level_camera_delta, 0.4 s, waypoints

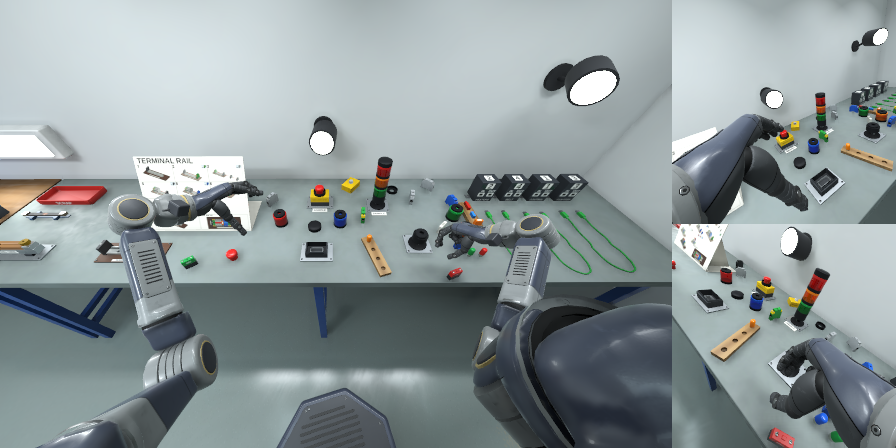R 353 585 431, -31 95 -5, -41 -8 91, 34, tips 15 22 124, 24 71 126, 6 71 125, -10 40 66, -21 39 59. L -229 417 434, 58 79 18, -23 37 -90, 96, tips 15 12 123, 21 -106 124, 4 -106 125, -13 -107 122, -28 -104 102. Base. Camera 1518, 0 73 68, 100 0 0

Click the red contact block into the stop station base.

R564532475500508501501t500499500i500500500m500500500r500500500l500500500 L501500500
